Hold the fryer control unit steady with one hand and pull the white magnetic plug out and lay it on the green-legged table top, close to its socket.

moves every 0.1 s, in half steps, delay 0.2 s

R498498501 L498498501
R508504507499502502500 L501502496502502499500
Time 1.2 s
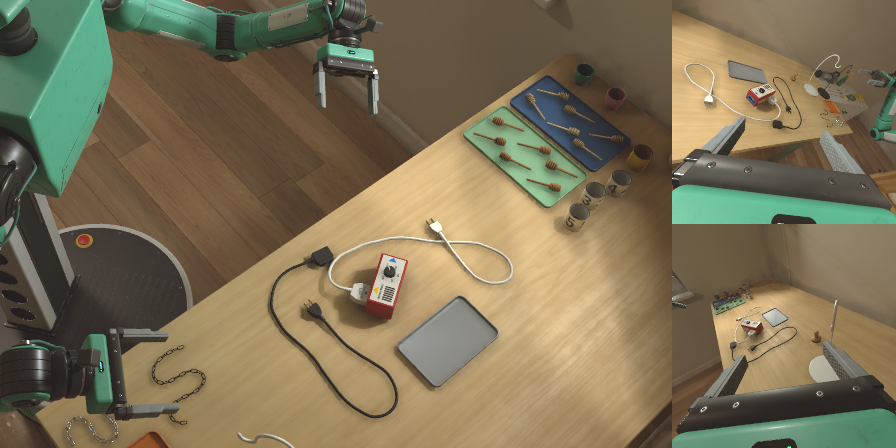C557 R457816382588541523524503403110e348863380 L529830531507541409410463476110e460865615

R523512513499504504500 L505508489505504497500
R542522525500506508500 L513516477507508496500
R558532536501508511500 L518522468509512492500
R567536547500510513500 L522526461511514491500
R569536554500512515500 L523526459513514491500
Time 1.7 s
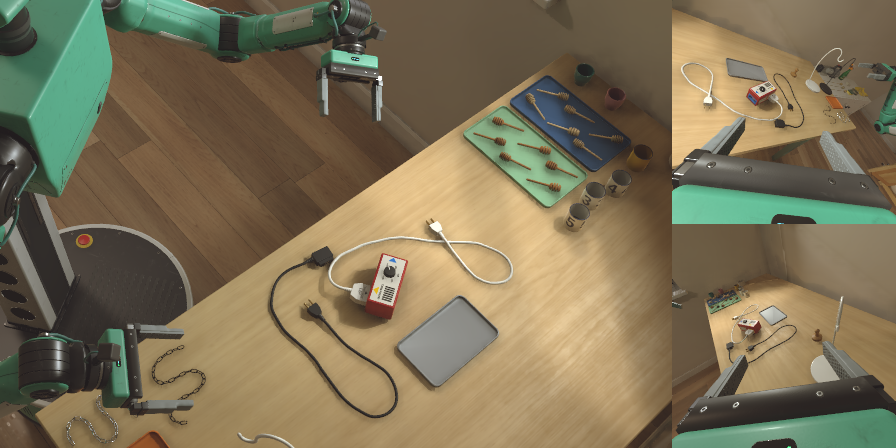C557 R464820386587545520521504402110e349861378 L532832527504544411408466479110e463863614

R568536560500514515500e558454459 L525526458516514490500
R566536566500512515500e575464466 L525526458514516489500
R563534569500512515500e594478480 L525524458514516489500
R561532568500512515500e609500499 L527524458513514491500
R560530570500512515500e621522520 L527522458515514492500
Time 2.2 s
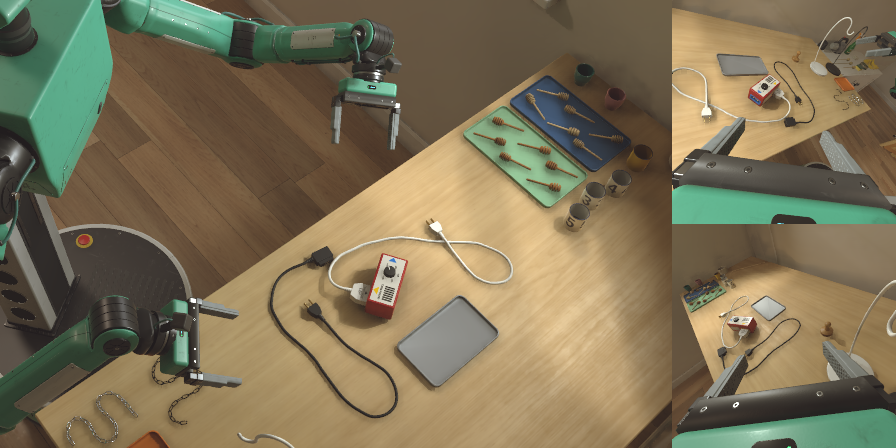C557 R483831401581557511509506401110e362850368 L538840515496555417403476489110e471858604

R559532574500512515500 L527524458516514490500
R558530576500512515500 L527522458514514489500
R556530577500512515500 L527522460514514489500
R554530579500512515500 L527522458514514489500
R554530579500512515500 L526524456514514489500
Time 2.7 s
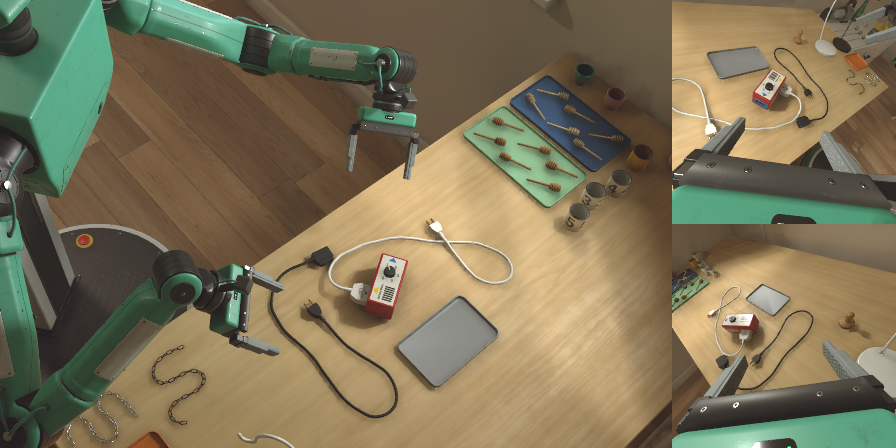C557 R499840420573568501497506400110e393855374 L546847503490566426401485500110e480850592

R554530579500512515500 L525526458514514489500
R551532580500512515460e591484546 L525526458513514491463
R552536578500512515460e584456525 L525526458513514491500
R551538574500512515460e580444520 L523526457514514489500
R549542571502510515469e576442525 L521528458514516489500
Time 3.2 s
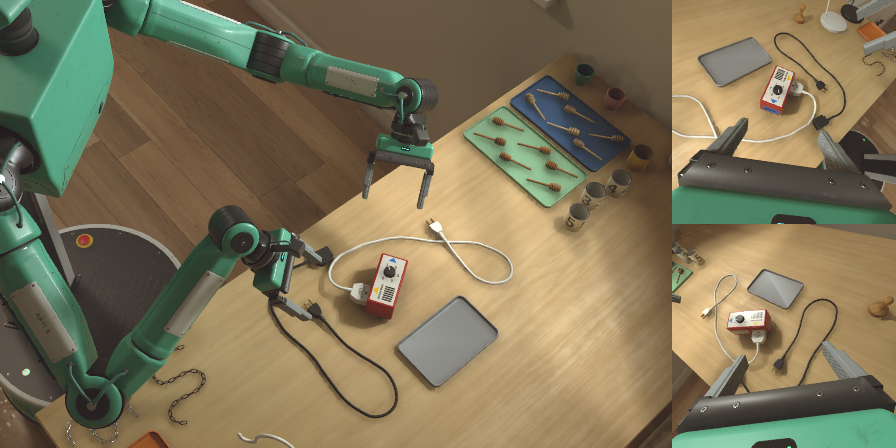C557 R514849441563577493484503401098e421857389 L554855492486576436401493513091e487841579

R549544565502510513500e566460537 L516532461514514489500
R545544551500510513500e555474540 L510532467513512491500
R537544538501508511500e542478534 L506528475511510493500
R527536521502506507500e525488522 L501520484508508494500
R517528507501504504500 L497514489506504495500
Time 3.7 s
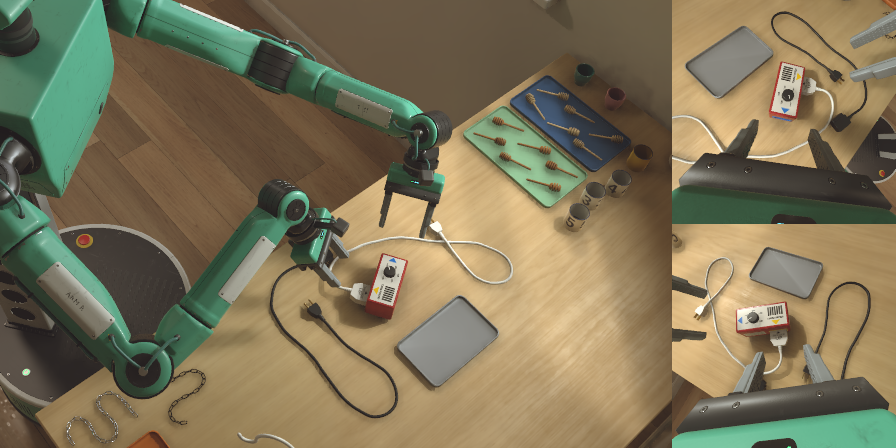C557 R528862458550585486474500404056e441844399 L559864481485585449403499526073e490830560

R508518502501502502500 L496508493503502497500
hold
R498498499500500500500
L497498503
R498498501
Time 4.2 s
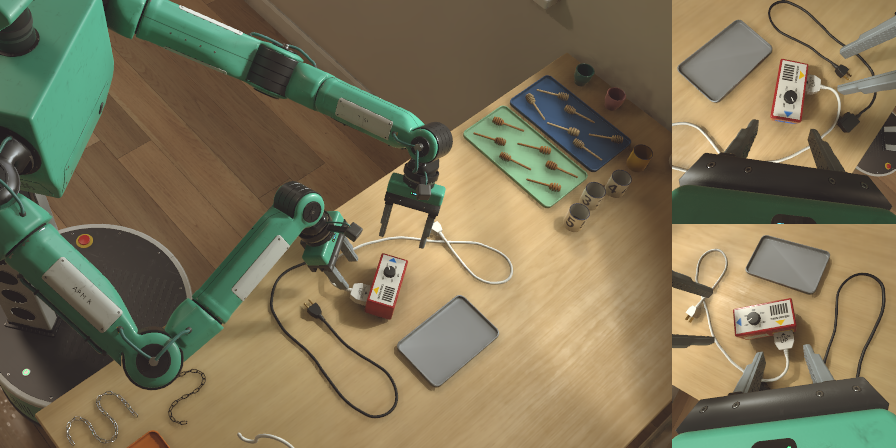C557 R531867459548586486471500404056e443844401 L559867479486587452404500528073e490829558

hold
hold
R497496503 L495496503
hold
L495496503
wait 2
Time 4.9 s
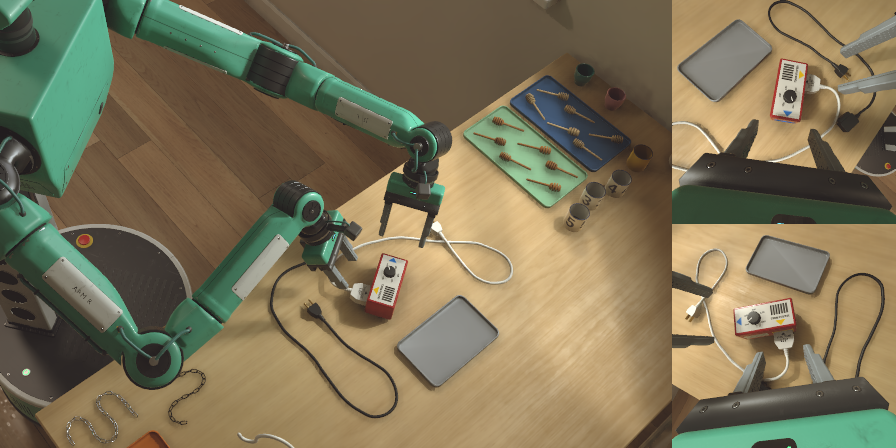C557 R531867459548586486471500404056e443844401 L559866479486587452404500528073e490830558

R502506501 L492514491
R506518500 L487530481
R509530497 L485544474
R514536496 L486548471
R518540495 L485546473
R518540495 L489536480
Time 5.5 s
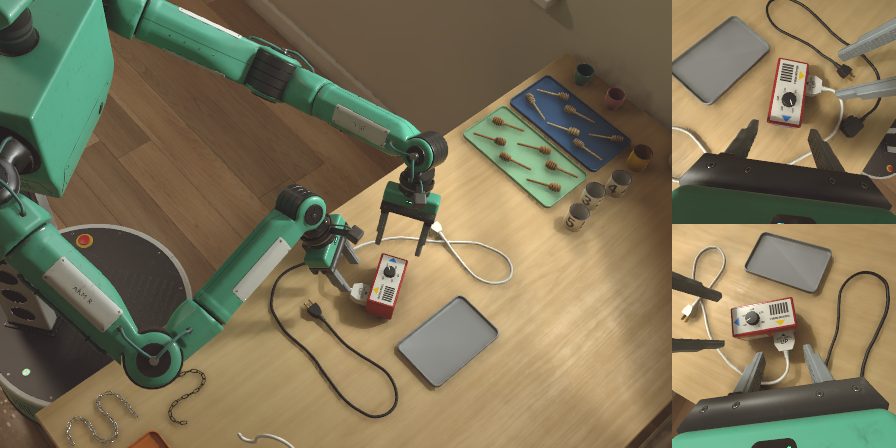C557 R532870459548587486471500404056e443845402 L557872476486587452404500528073e488832556

R518536497 L493524488
R516530496 L494516492500500500460
R514524496 L495506496500500500460
R509518497 L496500499500500500460
R506512500 L496496501500500500490
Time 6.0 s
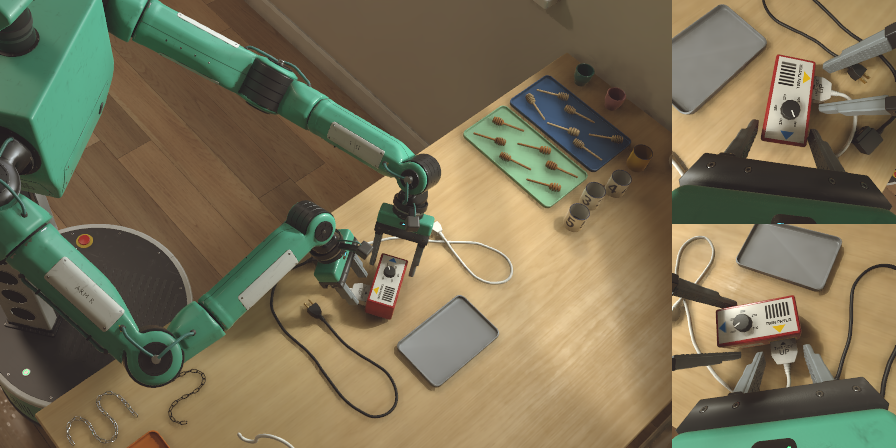C557 R538881457548587486471500404056e442848404 L555882470485587452404500528070e486834551

R504508499 L496496501501498498490
L496496501500500500490
L498498501498500499500
hold
R498498501500500500460
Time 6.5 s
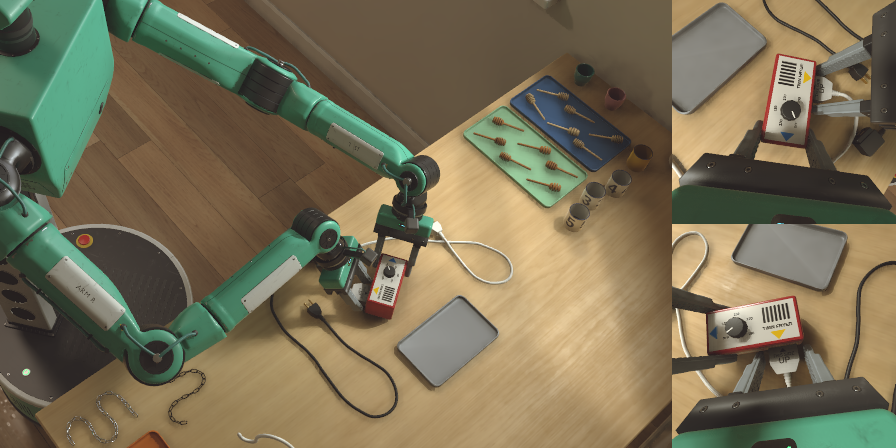C557 R540885456548587486471500404056e442849405 L555882470486587452404500528058e486834551

R498498501500500500460
R498498501500500500460
R498498501500500500490 L496496501
R498498501500500500490
R499498502500500500490
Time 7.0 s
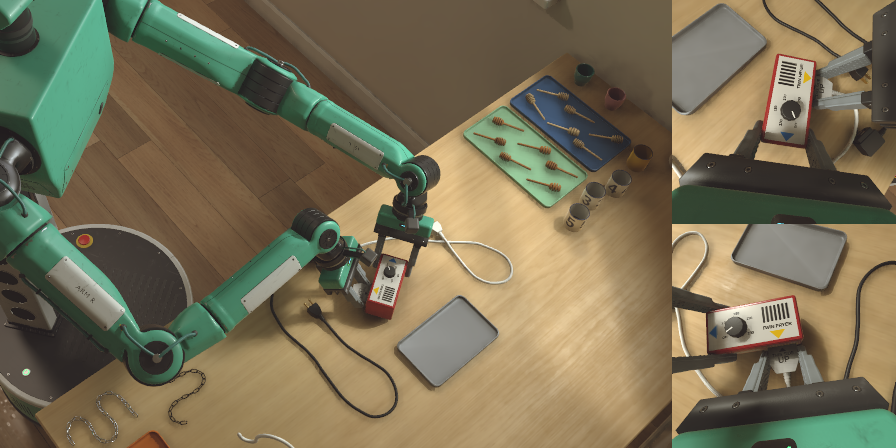C557 R540885456548587486471500404039e442849405 L555882470486587452404500528058e486834551

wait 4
R493498504
R486498506
R479502506
R475506505500500500500
R475510499500506500500
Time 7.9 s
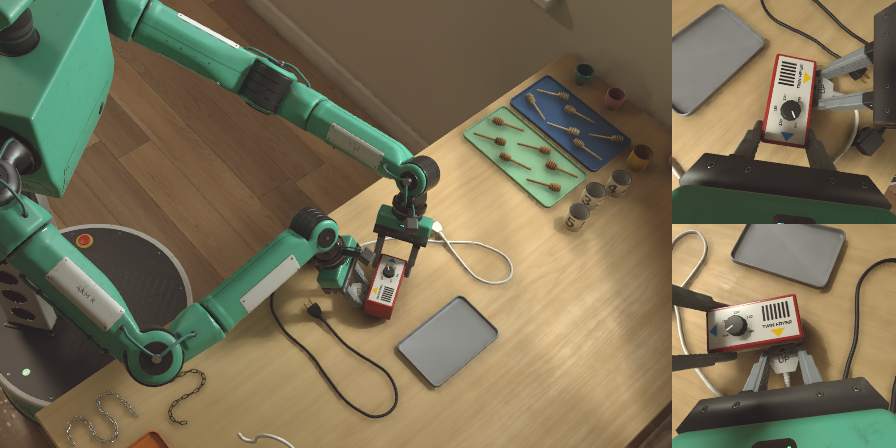C557 R538885457548587485471500404039e442849405 L555882470485587452404500529058e486834551

R476512491500512500500
R475510486500516500500
R476508482500518500500
R479506485500514500500
R483502488500512500500
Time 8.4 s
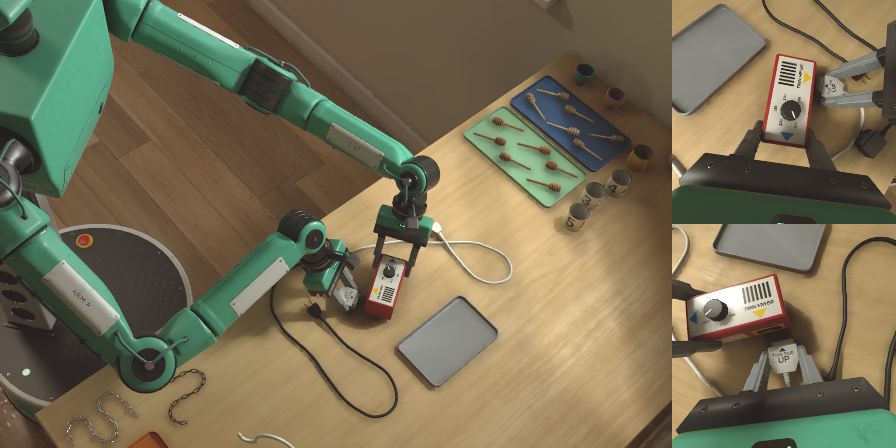C557 R532888455547586481462500407039e439852403 L555882470486587452404500528058e486834551

R488502492
R493504494499504502500
R497504497
hold
hold
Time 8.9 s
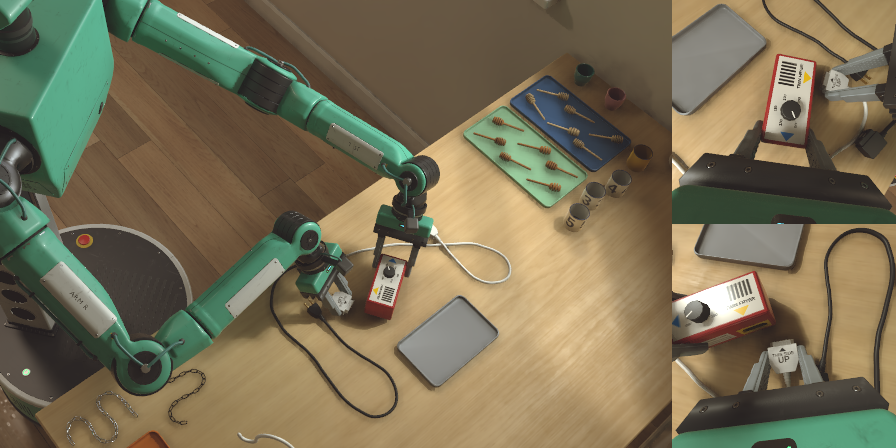C557 R529888453545587478456500410039e437853402 L555882470486587452404500528058e486834551

hold
R498498499500500500500
hold
hold
hold
R498498501
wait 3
R498498501500500500521 L497496503500500500519
hold
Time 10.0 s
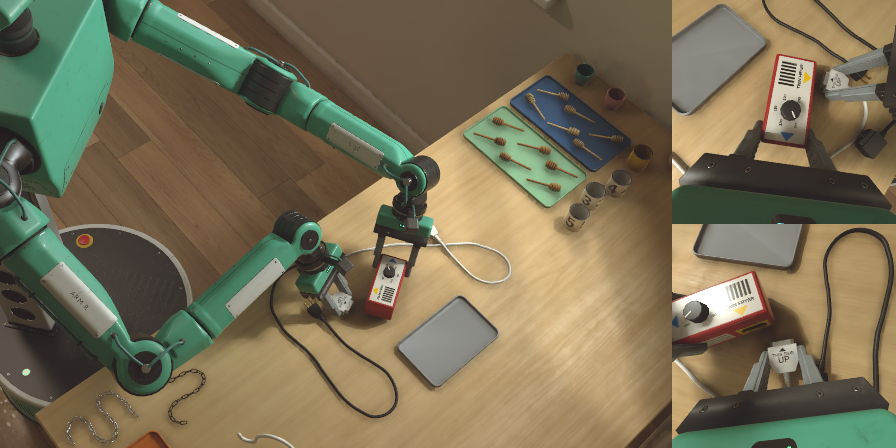C557 R529888453545587478455500410039e437853402 L555882470486587452404500528058e486834551

hold
hold
R498496501 L497496503
R493486504e507482492 L498486506
R486472506e512468483 L499472510
R476448511e511468485 L501450517
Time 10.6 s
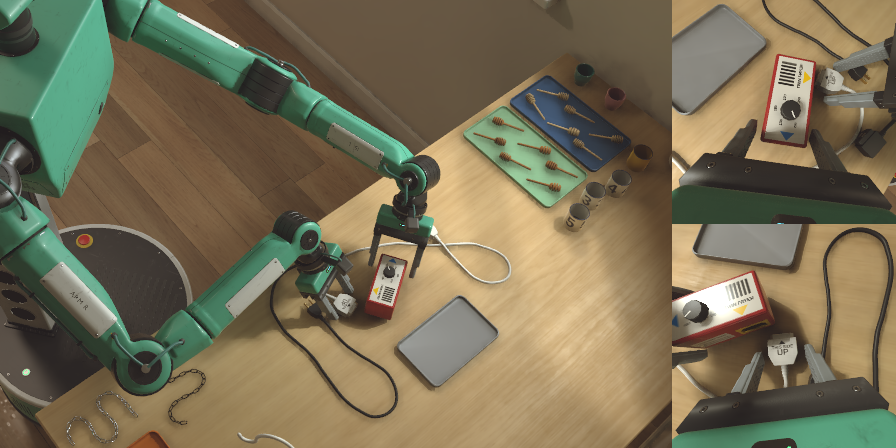C557 R529888453545587478455500410060e437853402 L555882470486587452404500528077e486834551

R468428517e512470487 L501436523
R463416520e520452483 L503424526
R463418520e523438480 L503428526
R468430517e522438484 L504438522
R473446513e516456490 L501452517
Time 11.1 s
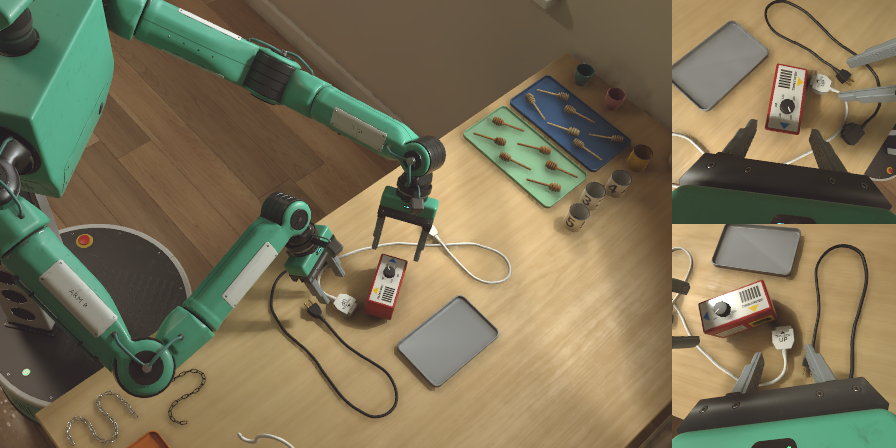C557 R523874456545586478455500410060e440843397 L556869474486587452404500528077e489831556

R483464509e510472495 L500468513
R489476507e507478496 L500478508
Re505486497
R496496501
L496496501
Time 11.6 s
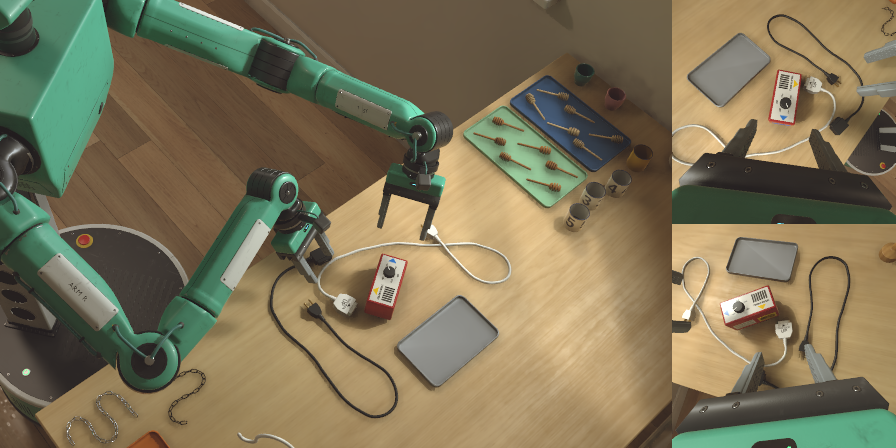C557 R517861458545586478455500411060e443832394 L558858478486587452404500528077e491826559

hold
hold
hold
hold
hold
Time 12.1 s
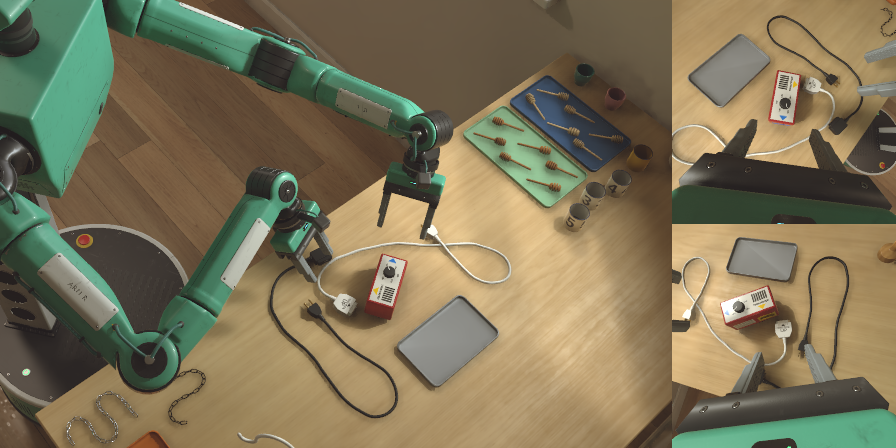C557 R517861458545587478455500411060e444831393 L557857478486586452404500528077e491826559

hold
L498498501
hold
hold
hold
